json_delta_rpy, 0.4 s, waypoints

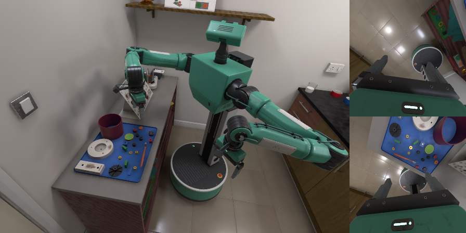R 582 -4 354, 0 0 -100, -2 -100 0, 95. L 389 449 313, 0 0 -100, 0 -100 0, 110. Base. Camera 818 675 900, -44 -64 -63, -85 53 7

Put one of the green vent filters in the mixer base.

{"right": {"position": {"x": 67.5, "y": 21.8, "z": -123.3}, "rotation": {"roll": 0.8, "pitch": 4.3, "yaw": -18.2}, "grip": 0.42}, "left": {"position": {"x": 0.7, "y": 0.1, "z": -0.2}, "rotation": {"roll": 0.1, "pitch": 0.0, "yaw": 0.0}}, "base": {"forward": -0.1, "left": 0.1, "turn_left": 0.0}}
